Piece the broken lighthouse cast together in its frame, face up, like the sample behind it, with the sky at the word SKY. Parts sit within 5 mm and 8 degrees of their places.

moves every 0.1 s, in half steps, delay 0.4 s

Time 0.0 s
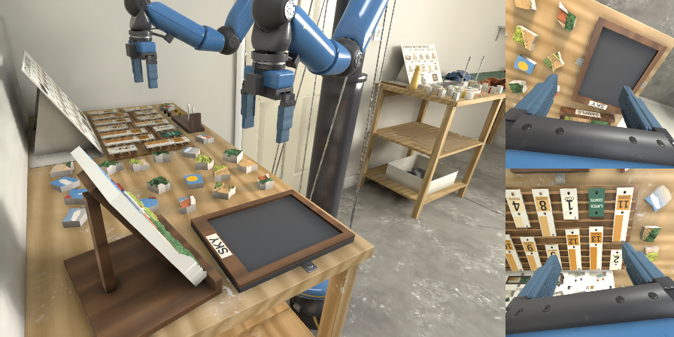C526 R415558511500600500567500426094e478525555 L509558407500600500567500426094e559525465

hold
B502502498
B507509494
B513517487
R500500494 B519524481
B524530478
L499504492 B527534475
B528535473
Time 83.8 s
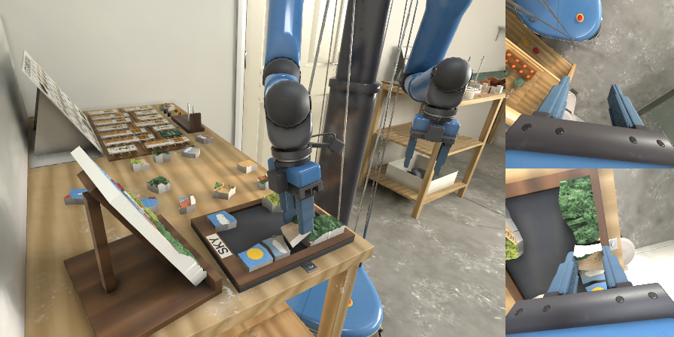C526 R526592374518598493550485415038e520538457 L612586432500600500591500459060e633543507

R491500499
R494504496500498500500
R492500494
R492498494500498500500
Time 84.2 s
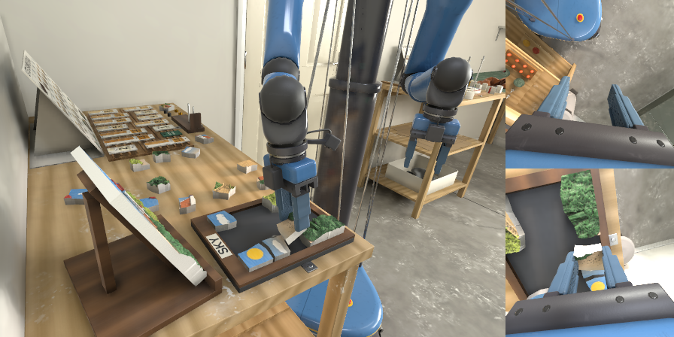C526 R523589373518598493550485415038e519537457 L612586432500600500591500459060e633543507

R492500496499496503500
R497504499496498514500
R503506501493500525500
R507504502491500530500
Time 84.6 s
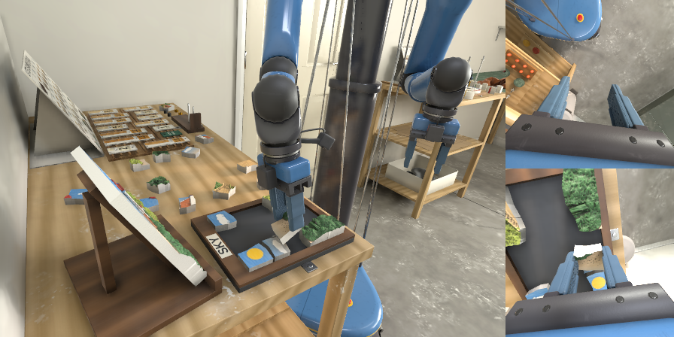C526 R521589373518598493550485415038e518537456 L612586432500600500591500459060e633543507

R507504502491500532500
R507506502491500532500
R504506501491500532500
R504508501493500530500
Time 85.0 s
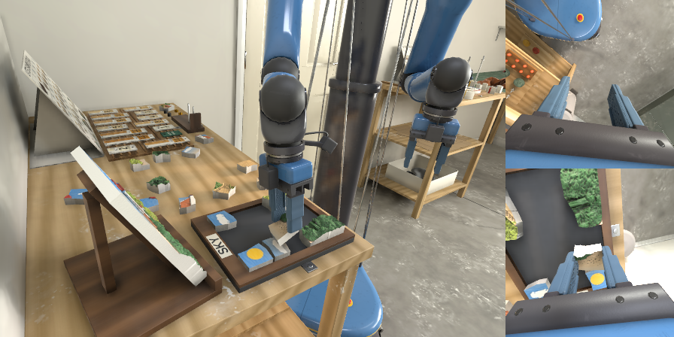C526 R521590372508599491553488416038e520538457 L612586432500600500591500459060e633543507

R504508501492500528500
R503504501495500518500
hold
hold
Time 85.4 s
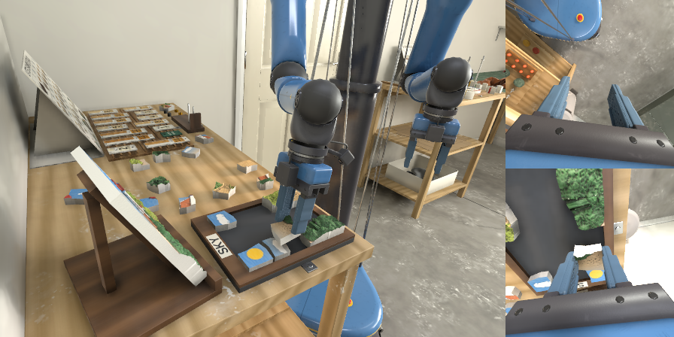C526 R522591372484597484555495417038e526540461 L612586432500600500591500459060e633543507

hold
R506498504504500486500
R511496509506500473500
R513496506507500468500
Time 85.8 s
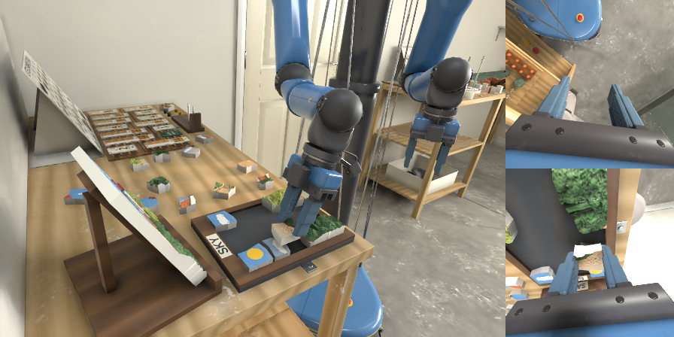C526 R523592373471594481555500417038e529541463 L612586432500600500591500459060e633543507

R511498501509500470500
R512496498509502470500
R510496499509504468500
R506500500509504468500
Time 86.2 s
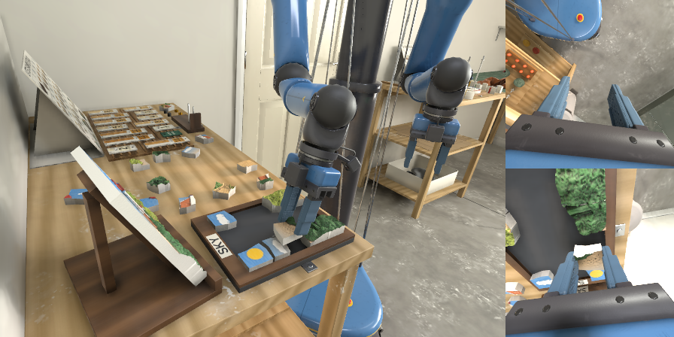C526 R524592373481597483555496417038e528541463 L612586432500600500591500459060e633543507

R504502499507502470500
R502504499503502482500
R498510501
R498510501500500500500
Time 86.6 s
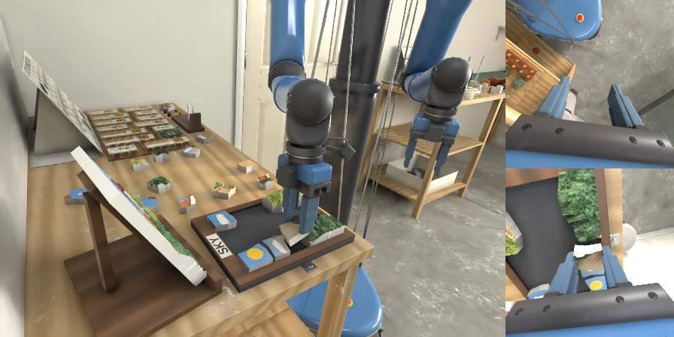C526 R526592374504599490552489415038e523539459 L612586432500600500591500459060e633543507

R497506499500498500500
R494502496
R492500494500498500500
R490498495500496500500
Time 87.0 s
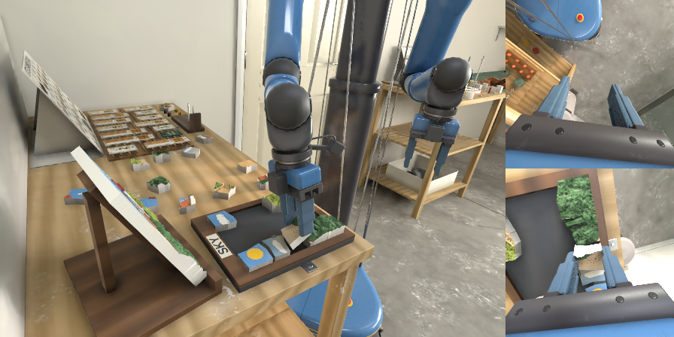C526 R526593373518598493549485414038e520538458 L612586432500600500591500459060e633543507

R492500494499496503500
R497502497496498514500
R502504499493500525500
R504506501491502532500
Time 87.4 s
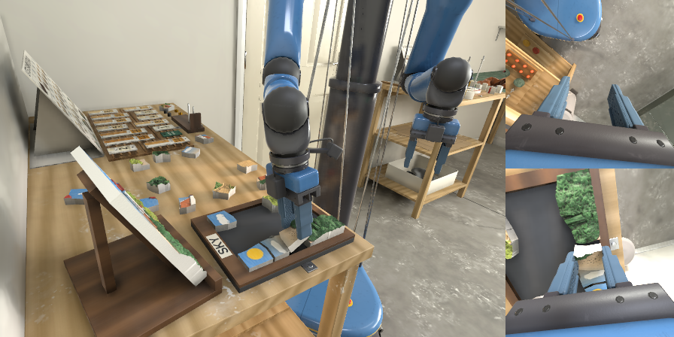C526 R526594373518598493550485415038e520537457 L612586432500600500591500459060e633543507

R504506501491500532500
R504506501491500532500
R504506501491500530500
R505508503491500530500
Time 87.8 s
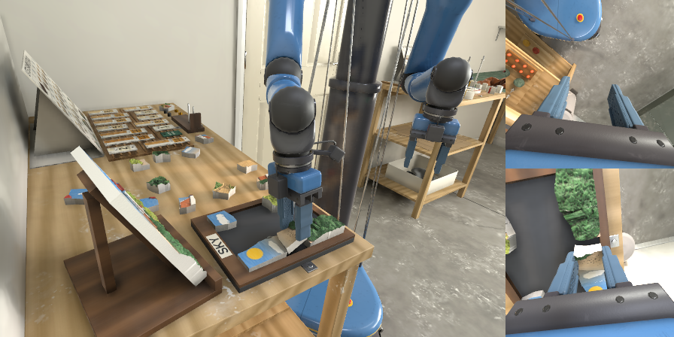C526 R525594372509599491553488416038e522538457 L612586432500600500591500459060e633543507

R505508503493500530500
R504504501495500518500
hold
hold
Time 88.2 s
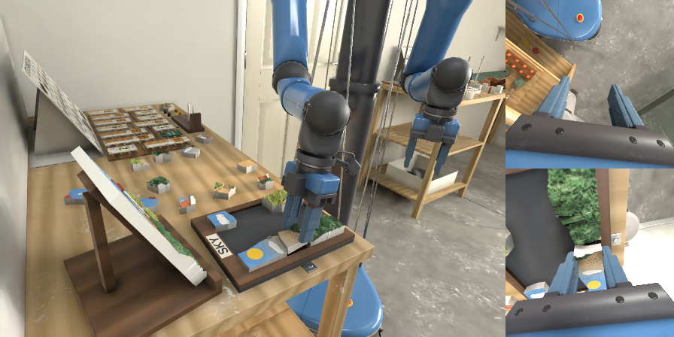C526 R526596372485598484555495417038e528540461 L612586432500600500591500459060e633543507

hold
hold
hold
R499498503
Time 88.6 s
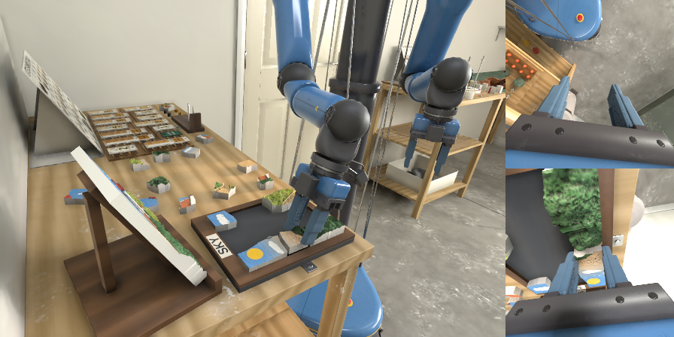C526 R527597372471594481555500417038e531541463 L612586432500600500591500459060e633543507

hold
hold
hold
R500506500
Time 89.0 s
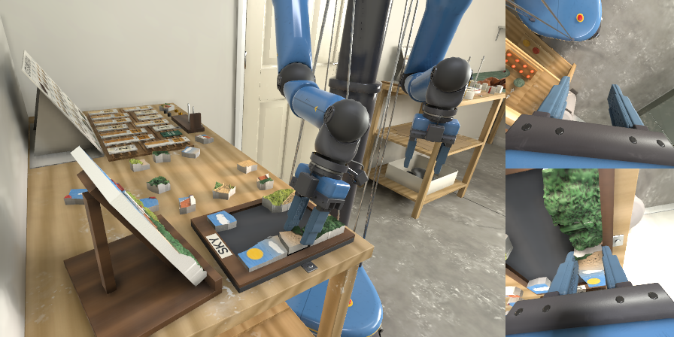C526 R527597372471594481555500417038e531541463 L612586432500600500591500459060e633543507

R502512499
R504512499
R503508497
hold
hold
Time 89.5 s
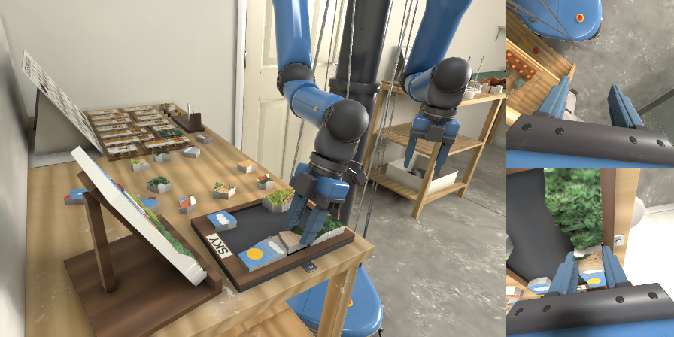C526 R526597373471594481555500417038e531541463 L612586432500600500591500459060e633543507

hold
R500502500
R500500500500500500510
R500500500500500500507
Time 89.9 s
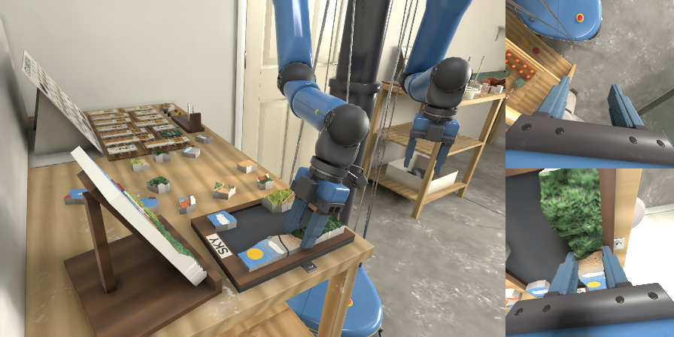C526 R527599372471594481555500417038e531540462 L612586432500600500591500459060e633543507

hold
hold
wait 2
R500496500
R500478500
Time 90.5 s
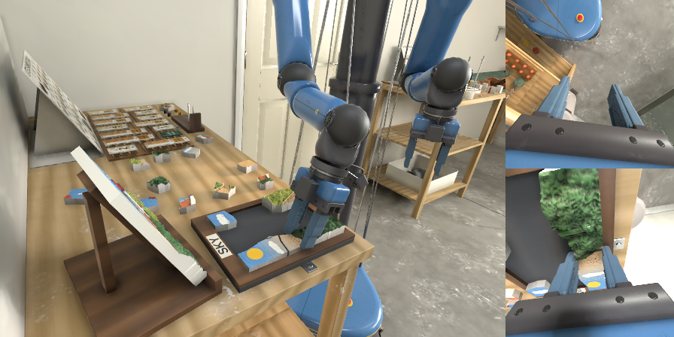C526 R527599372471594481555500417040e531541462 L612586432500600500591500459060e633543507

R494460506502498499500
R467464536506486500500
R437480566513472500516
R422494584515464500500
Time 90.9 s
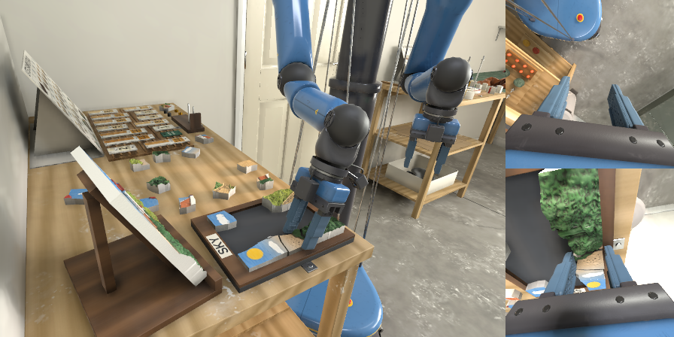C526 R527599372471594481555500417045e531541462 L612586432500600500591500459060e633543507

R417500588515462500500
R415504590516462499500
R417504589516462499500
R417504588515462500500
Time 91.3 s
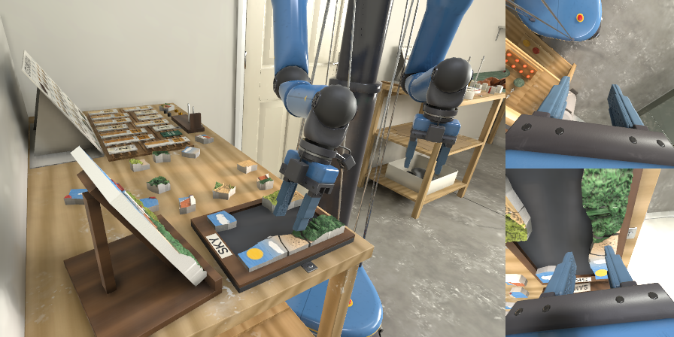C526 R520592379473595482564504423045e527545469 L612586432500600500591500459060e633543507

R417504588514460498500
R417504589512460498500
R417502589512462498500
R417502588512462498500
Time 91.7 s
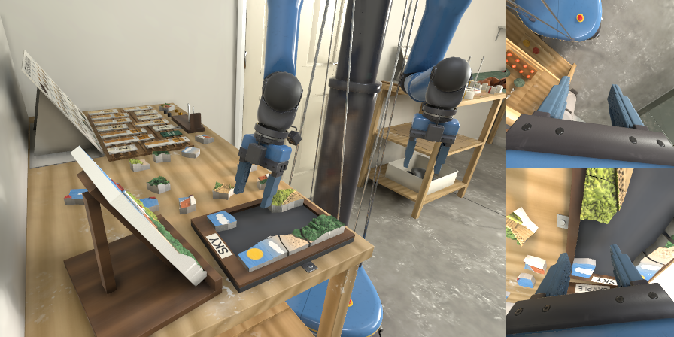C526 R502592399479597486583510445061e521551485 L612586432500600500591500459060e633543507

R415502588511460496500
R417504589511460496500
R417502588511462496500
R417502588510462497500
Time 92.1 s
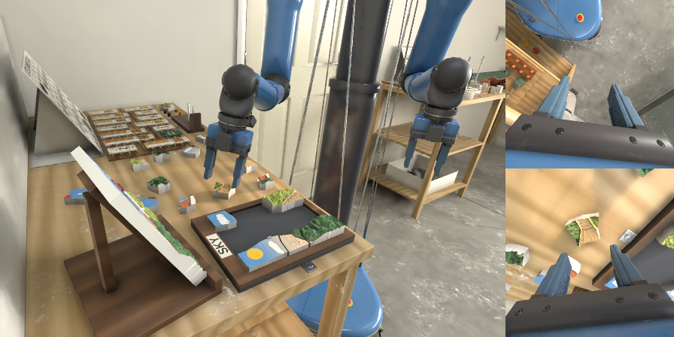C526 R484592418485598489596512473061e519553497 L612586432500600500591500459060e633543507

R417502588510460497500
R417504589509460495500
R417504588509460495500
R421502582507462496500
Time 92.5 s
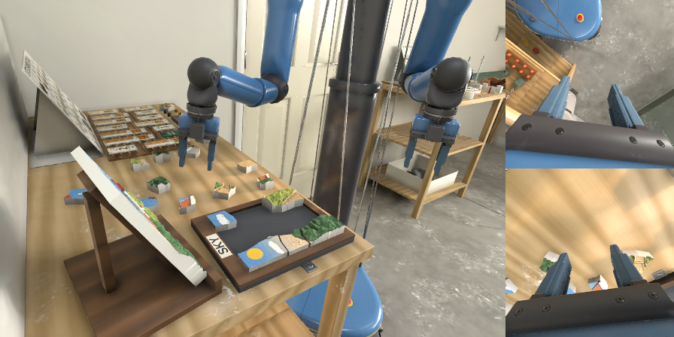C526 R465593437491599493599509504061e518554503 L612586432500600500591500459060e633543507

R429500573507468496500
R446500555505476496500
R465500536504484499500
R483500518503492501500
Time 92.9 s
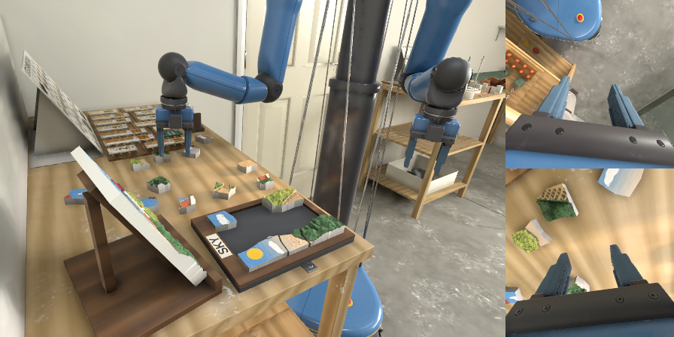C526 R447593456497600496594504534061e513553503 L612586432500600500591500459060e633543507

hold
hold
R500500500
R500502500
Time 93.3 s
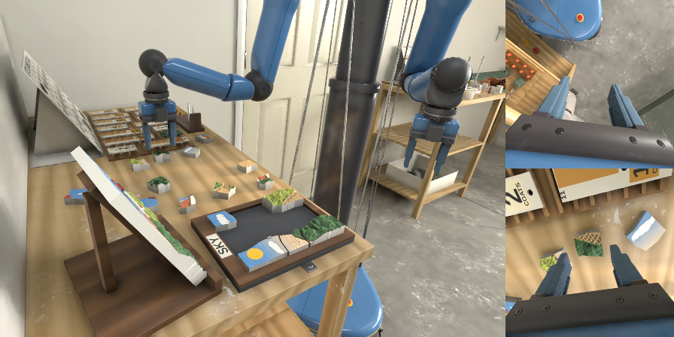C526 R435594469500600499586500552061e506552502 L612586432500600500591500459060e633543507

R500516500
R500532500500498500500
R500538500
R500534500
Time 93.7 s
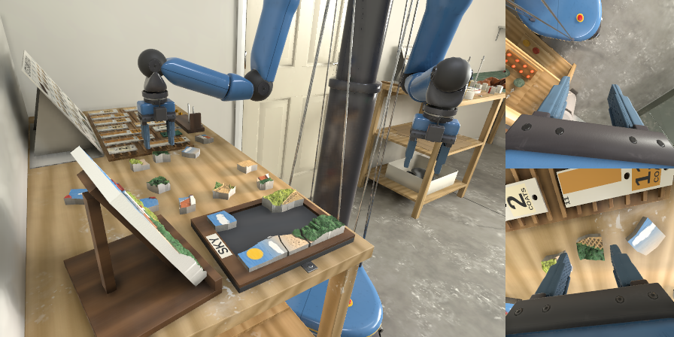C526 R435594469500600500585501553061e506552502 L612586432500600500591500459060e633543507

R500524500
R501516502500500500460
R501508502500500500460
R502500499500500500460
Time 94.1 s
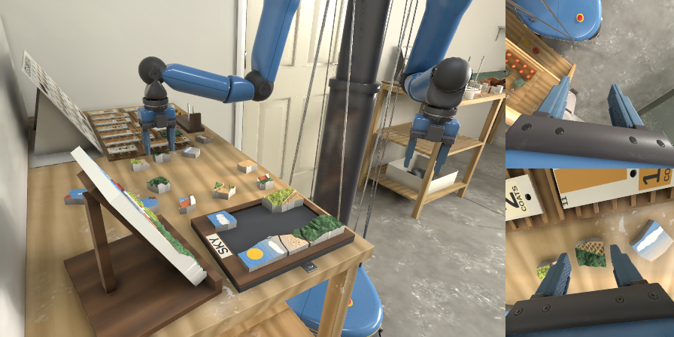C526 R435599469500600500585500553061e507552502 L612586432500600500591500459060e633543507

hold
R500500500
R500500500500500500460
R500500500500500500490
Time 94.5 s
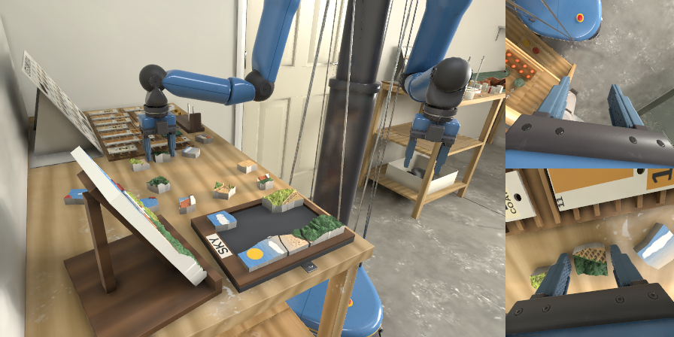C526 R435603469500600500585500553061e507552502 L612586432500600500591500459060e633543507

R500500500500500500490
R500496500500500500490
R500478500
R503458497
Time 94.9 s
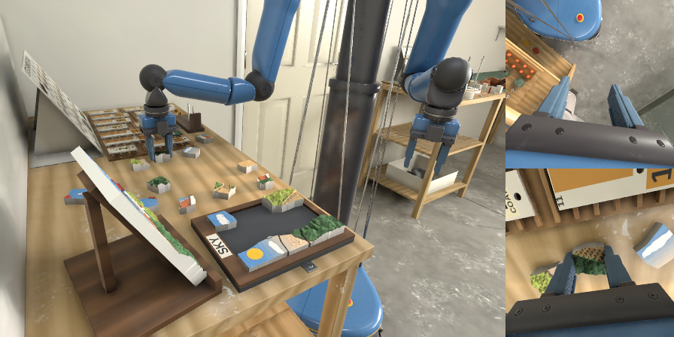C526 R435603469500600500585500553043e507552502 L612586432500600500591500459060e633543507

R526444481
R551440463
R575460445
R590486433
R597498429
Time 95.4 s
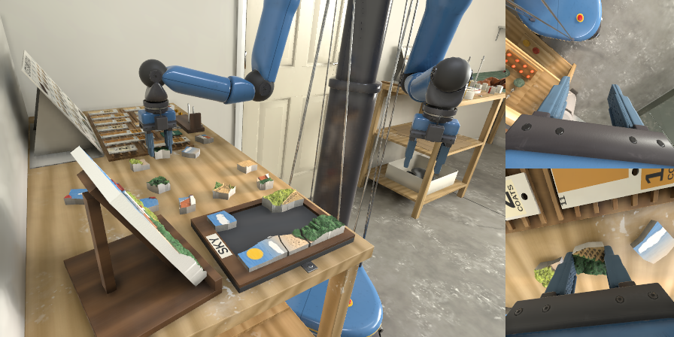C526 R435599469500600500585501553043e507552502 L612586432500600500591500459060e633543507

R595500430
R595502430
R595504430
R597502429
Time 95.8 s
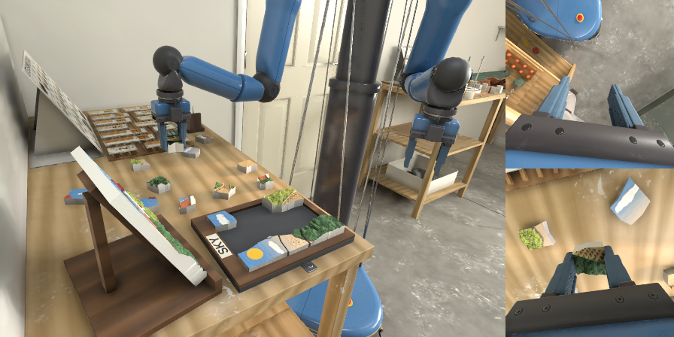C526 R450590458499600500585501553043e513553502 L612586432500600500591500459060e633543507

R596500427
R596500427
R596502427
R597502429
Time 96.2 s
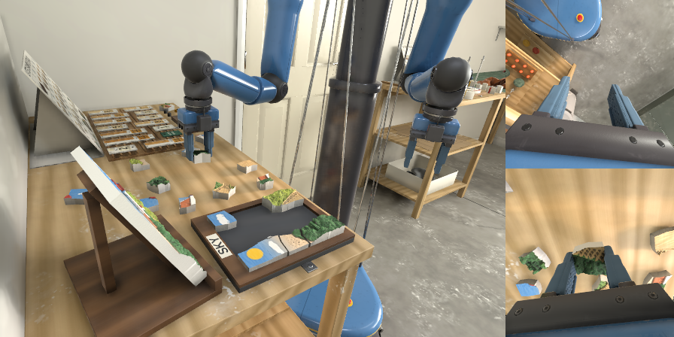C526 R471590443499600500585501553043e518554503 L612586432500600500591500459060e633543507

R594500428
R594502428
R596502427
R597500429
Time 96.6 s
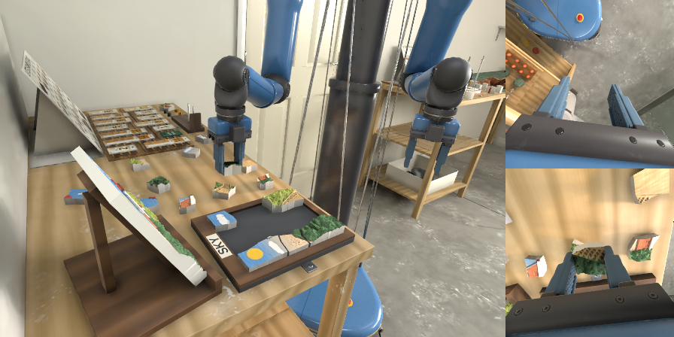C526 R492591427499600500585501553043e519553499 L612586432500600500591500459060e633543507

R595500430
R590500433
R581500438
R561500453
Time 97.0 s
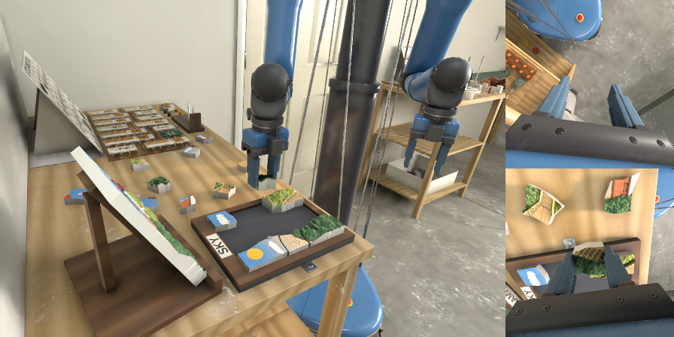C526 R513591412499600500585501553043e521552489 L612586432500600500591500459060e633543507

R539500471
R519500486
hold
hold
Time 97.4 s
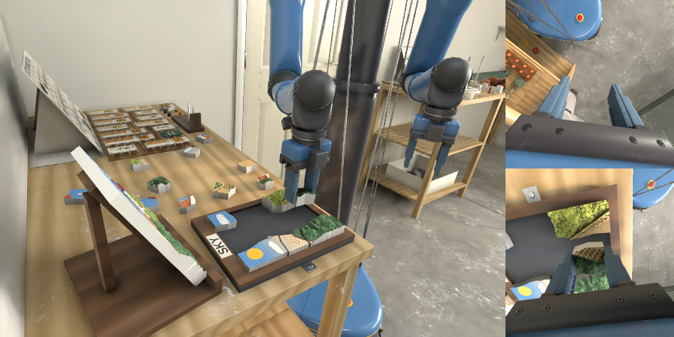C526 R532591398499600500585500553043e526548476 L612586432500600500591500459060e633543507

hold
R500510500
R500522500500498500500
R500528500
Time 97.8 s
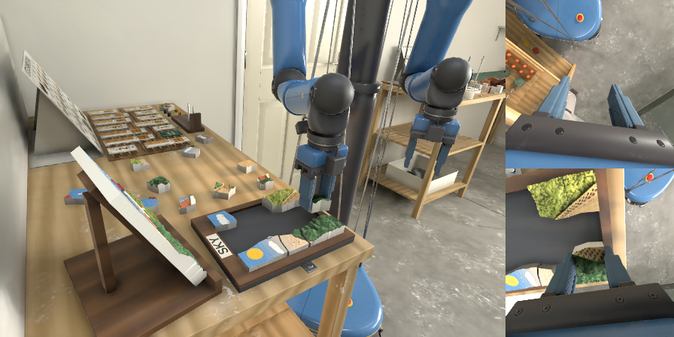C526 R537591394500600500585500553043e528546472 L612586432500600500591500459060e633543507

R500530500
R501526502
R500518500
R506510498
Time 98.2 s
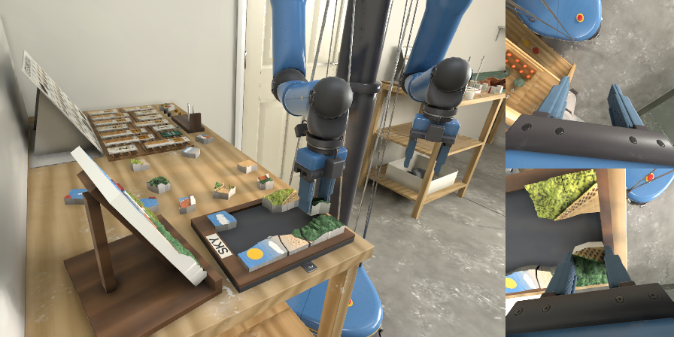C526 R537594394500600500584500554043e528546472 L612586432500600500591500459060e633543507

R513506496
hold
R504500499
hold
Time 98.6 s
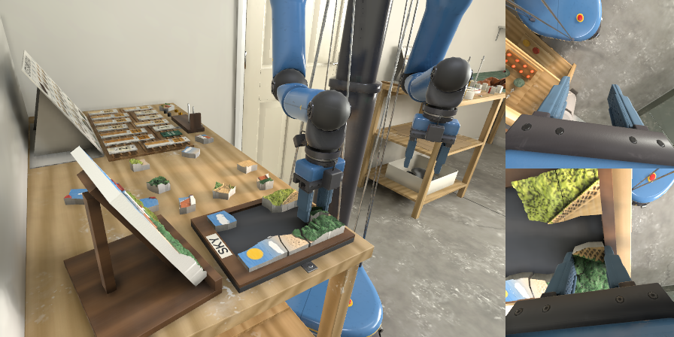C526 R537599394500600500584500554043e528546473 L612586432500600500591500459060e633543507

hold
hold
R500500500500500500510
R500500500500500500507
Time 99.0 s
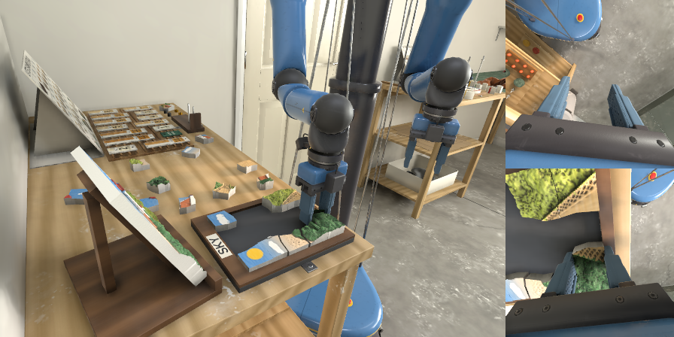C526 R539600393500600500584501554043e528546472 L612586432500600500591500459060e633543507

hold
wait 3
R500494500
R500474500
R493458504500506500500
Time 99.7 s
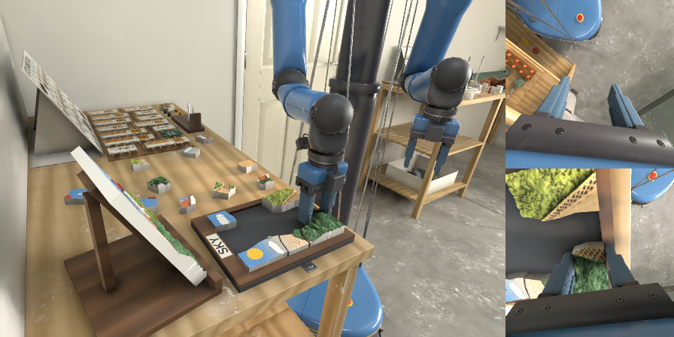C526 R539600393500600500584501554050e528546472 L612586432500600500591500459060e633543507

R451464518500542500500
R407480532502578499507
R385492541501596497500
R379498543500602500500
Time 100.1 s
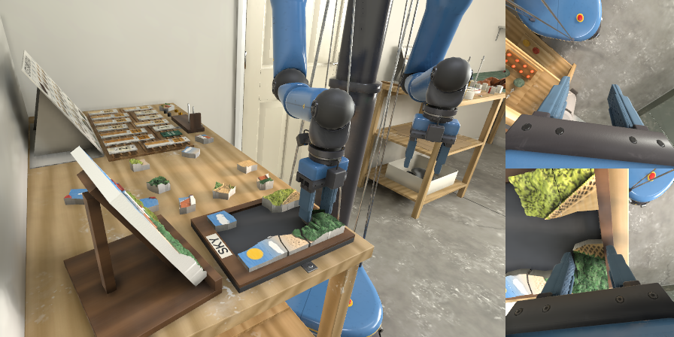C526 R539597393500600500584501554050e528546472 L612586432500600500591500459060e633543507

R379502543501604502500
R381502542501604502500
R381502542500602500500
R381502542500602500500
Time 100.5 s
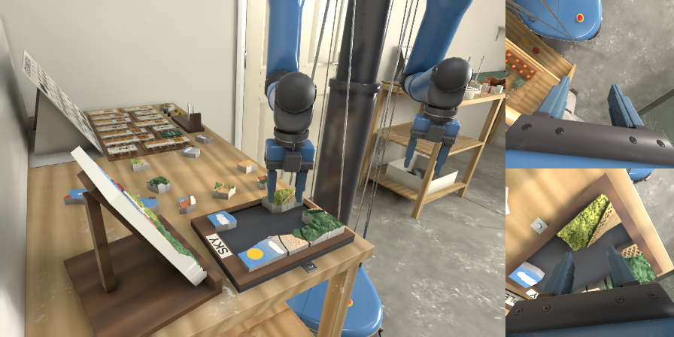C526 R519593400501600500600499497050e523548477 L612586432500600500591500459060e633543507

R379502543501602502500
R379502543501602502500
R381502542501602502500
R381502540503602501500
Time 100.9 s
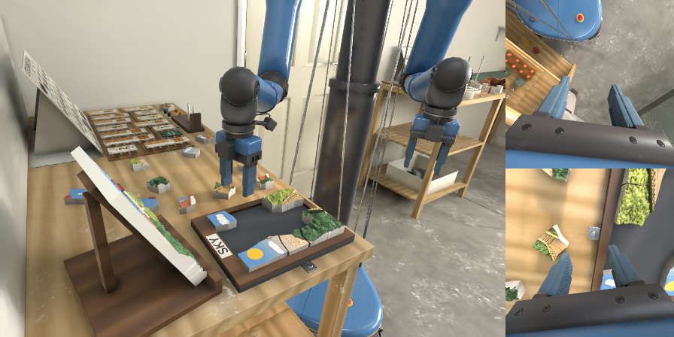C526 R492593409501600500569499427057e516550484 L612586432500600500591500459060e633543507

R386502538500596500500
R398502537500588500500
R423500527501566502500
R449498516501542502500
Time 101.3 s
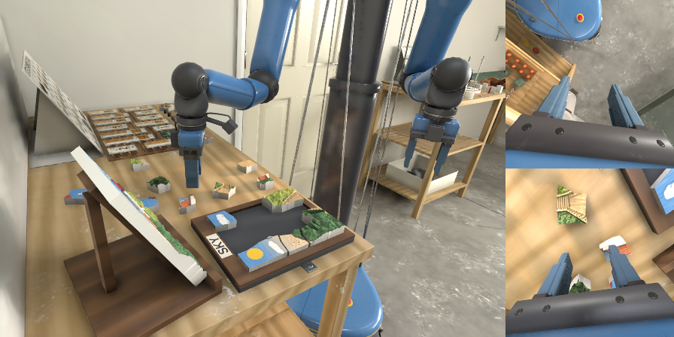C526 R466593419500600500497500400057e509550485 L612586432500600500591500459060e633543507

R477500507501520502500
R494498502501506502500
R500498500
hold
